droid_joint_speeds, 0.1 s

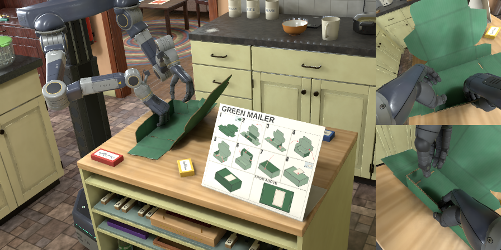R joints 32 63 -87 87 62 -64 29, 489 -30 21, -28 8 -96, 84 49 -21, 0, tips 16 41 123, 21 55 125, 3 52 124, -12 48 120, -27 53 109. L joints 11 35 -36 101 12 -98 59, 518 66 96, -4 -37 -93, -92 -35 18, 37, tips 15 -21 125, 21 -72 125, 4 -73 125, -13 -73 121, -27 -75 109. Torso joints 601. Base. Camera 1815 -1149 885, -64 62 -46, 73 68 -9

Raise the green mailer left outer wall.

[0.00, 0.00, 0.00, 0.01, -0.01, -0.01, 0.01, 1.00, 0.000, 0.000, 0.000, 0.000, 0.000, 0.000, 0.000, 0.000, 0.000, 0.000, 0.000, 0.000, 0.000, 0.000, 0.000, 0.42, -0.44, 0.02, 0.51, -0.15, 0.36, -0.25, 0.59, 0.000, 0.034, 0.000, 0.000, -0.045, 0.005, 0.000, -0.041, 0.000, 0.000, -0.045, 0.000, 0.000, -0.041, 0.000, -0.001, 0.000, 0.000, 0.00]
